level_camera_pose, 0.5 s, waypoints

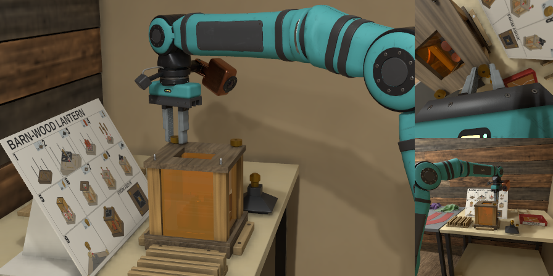R -74 315 1270, 0 100 0, -82 0 57, 27. Camera 518, 0 24 97, 100 2 0
R482579568500600500418500557027

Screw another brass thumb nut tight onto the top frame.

R482574567500600500417500556038
